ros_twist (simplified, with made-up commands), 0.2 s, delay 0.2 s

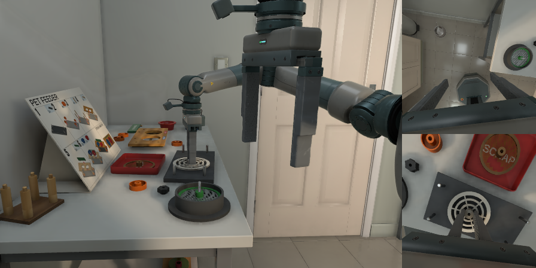R 500 -597 39, 0 1 -100, -15 -99 -1, 26. L 562 -12 248, 0 0 -100, 0 -100 0, 128. Camera 816 370 366, -33 -92 -22, -94 34 1

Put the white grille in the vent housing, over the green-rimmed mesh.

right_twist: {linear: {x: 0.024, y: 0.096, z: 0.130}, angular: {x: 0.00, y: 0.00, z: 0.00}}
right_gripper: {position: 0.020}
left_twist: {linear: {x: 0.000, y: 0.000, z: 0.000}, angular: {x: 0.00, y: 0.00, z: 0.00}}
left_gripper: {position: 0.128}
